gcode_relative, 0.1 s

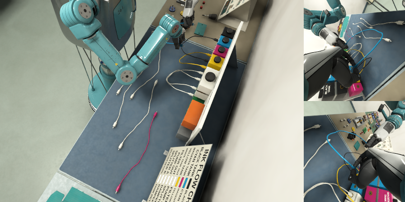R 425 0 159, 32 -15 -94, 10 99 -12, 1, tips 17 35 105, 18 57 108, 6 45 63. L 440 158 161, 42 -5 -91, 10 100 -1, 1, tips 18 -35 106, 19 -57 108, 7 -45 63. Base. Camera 495 -782 1088, -10 42 -90, 94 34 6

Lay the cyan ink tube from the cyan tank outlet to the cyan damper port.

T1 G91 G1 X11.4 Y0.6 Z-10.3 A0.0 B0.0 C0.0 S0.5
T2 G91 G1 X6.5 Y-1.1 Z-0.2 A0.0 B0.0 C0.0 S0.0
M100 (base) 0.4 0.0 0.0
